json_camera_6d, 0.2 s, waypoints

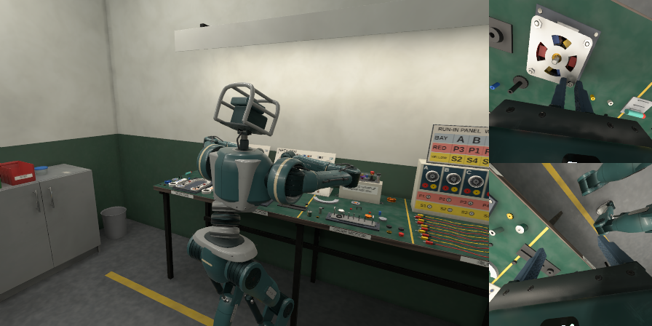R 218 175 1361, 0 97 24, -84 13 -53, 100. L 90 145 1658, 0 97 25, -93 -9 36, 17. Base. Camera 611, 2 -97 -23
{"right": {"position": [0.218, 0.175, 1.361], "rotation": [0.547, 0.205, -0.812, -0.837, 0.132, -0.531], "gripper": 0.100}, "left": {"position": [0.090, 0.145, 1.658], "rotation": [-0.370, 0.234, -0.899, -0.929, -0.090, 0.359], "gripper": 0.017}, "base": [0.000, 0.000, 0.000]}

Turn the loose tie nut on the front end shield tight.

{"right": {"position": [0.218, 0.175, 1.361], "rotation": [0.547, 0.205, -0.812, -0.837, 0.132, -0.531], "gripper": 0.100}, "left": {"position": [0.091, 0.145, 1.658], "rotation": [0.101, 0.252, -0.962, -0.995, 0.026, -0.097], "gripper": 0.017}, "base": [0.000, 0.000, 0.000]}
